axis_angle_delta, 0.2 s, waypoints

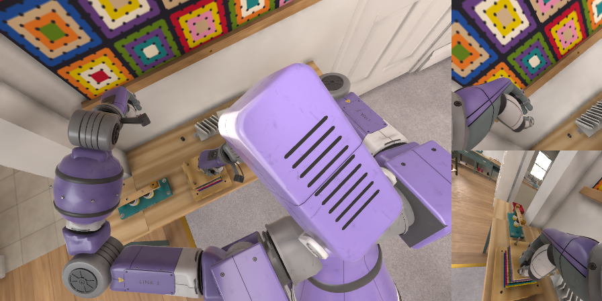R 369 195 137, -4 11 -99, 52 85 8, 5, tips 15 35 125, 25 54 126, 6 56 125, -10 43 56. L 528 297 399, 17 0 -98, -98 9 -17, 11, tips 14 -34 124, 23 -60 125, 7 -60 125, -10 -40 66. Base. Camera 108 123 926, 37 0 -93, -40 -90 -16

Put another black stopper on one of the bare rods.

right position: 0.1 0.0 0.0; rotation: -0.95 -0.32 -0.02 0.4; gripper: 0.0; thumb: 0.1 0.2 -0.1; index: -0.1 -0.2 -0.1; middle: 0.0 -0.1 0.0; ring: 0.0 0.0 0.0
left position: -0.1 0.0 0.0; rotation: -0.01 0.01 1.00 0.5; gripper: 1.0; thumb: 0.0 0.0 0.0; index: 0.1 0.0 0.0; middle: 0.0 0.1 0.0; ring: 0.0 -0.1 -0.1
base: 0.0 0.0 0.0
